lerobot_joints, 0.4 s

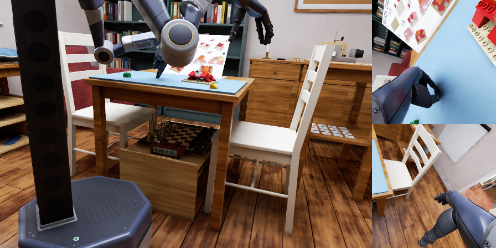R joints 60 47 -44 114 32 -105 21, 464 -344 940, 0 0 -100, 97 -26 0, 96, tips 15 -12 123, 21 106 124, 4 106 125, -13 107 122, -28 104 102. L joints 38 28 -63 91 -18 -108 59, 454 287 747, -26 22 -94, -64 -77 0, 3, tips 15 -33 125, 16 -59 126, 6 -44 66, -10 -41 59, -22 -41 53. Torso joints 508. Base. Camera -161 -979 912, 51 80 -30, 85 -52 5
{"right_j1.pos": 59.9, "right_j2.pos": 47.1, "right_j3.pos": -44.2, "right_j4.pos": 113.9, "right_j5.pos": 32.1, "right_j6.pos": -105.5, "right_j7.pos": 21.2, "right_grip.pos": 100, "right_thumb_x.pos": 15.0, "right_thumb_y.pos": -12.0, "right_thumb_z.pos": 123.1, "right_index_x.pos": 21.1, "right_index_y.pos": 105.7, "right_index_z.pos": 124.2, "right_middle_x.pos": 4.0, "right_middle_y.pos": 106.3, "right_middle_z.pos": 125.3, "right_ring_x.pos": -12.5, "right_ring_y.pos": 106.7, "right_ring_z.pos": 121.6, "right_little_x.pos": -28.1, "right_little_y.pos": 104.4, "right_little_z.pos": 102.2, "left_j1.pos": 38.0, "left_j2.pos": 27.7, "left_j3.pos": -62.5, "left_j4.pos": 91.3, "left_j5.pos": -18.1, "left_j6.pos": -108.4, "left_j7.pos": 59.0, "left_grip.pos": 3, "left_thumb_x.pos": 14.9, "left_thumb_y.pos": -33.2, "left_thumb_z.pos": 124.9, "left_index_x.pos": 15.5, "left_index_y.pos": -58.8, "left_index_z.pos": 126.5, "left_middle_x.pos": 6.3, "left_middle_y.pos": -43.7, "left_middle_z.pos": 66.3, "left_ring_x.pos": -9.9, "left_ring_y.pos": -40.8, "left_ring_z.pos": 59.5, "left_little_x.pos": -21.7, "left_little_y.pos": -40.6, "left_little_z.pos": 53.4, "t1.pos": 508.2, "forward.pos": 0.0, "left.pos": 0.0, "turn_left.pos": 0.0}

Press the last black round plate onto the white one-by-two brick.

{"right_j1.pos": 59.9, "right_j2.pos": 47.1, "right_j3.pos": -44.3, "right_j4.pos": 113.8, "right_j5.pos": 32.1, "right_j6.pos": -105.4, "right_j7.pos": 21.2, "right_grip.pos": 100, "right_thumb_x.pos": 14.9, "right_thumb_y.pos": -12.0, "right_thumb_z.pos": 123.1, "right_index_x.pos": 21.1, "right_index_y.pos": 105.6, "right_index_z.pos": 124.2, "right_middle_x.pos": 3.9, "right_middle_y.pos": 106.3, "right_middle_z.pos": 125.3, "right_ring_x.pos": -12.6, "right_ring_y.pos": 106.7, "right_ring_z.pos": 121.6, "right_little_x.pos": -28.2, "right_little_y.pos": 104.3, "right_little_z.pos": 102.2, "left_j1.pos": 52.5, "left_j2.pos": 15.2, "left_j3.pos": -63.1, "left_j4.pos": 102.9, "left_j5.pos": -20.5, "left_j6.pos": -93.3, "left_j7.pos": 56.8, "left_grip.pos": 0, "left_thumb_x.pos": 16.0, "left_thumb_y.pos": -41.4, "left_thumb_z.pos": 122.8, "left_index_x.pos": 16.8, "left_index_y.pos": -50.3, "left_index_z.pos": 124.0, "left_middle_x.pos": 6.2, "left_middle_y.pos": -43.5, "left_middle_z.pos": 66.8, "left_ring_x.pos": -10.0, "left_ring_y.pos": -40.4, "left_ring_z.pos": 59.6, "left_little_x.pos": -21.5, "left_little_y.pos": -40.6, "left_little_z.pos": 53.3, "t1.pos": 508.2, "forward.pos": 0.2, "left.pos": -0.1, "turn_left.pos": 0.0}
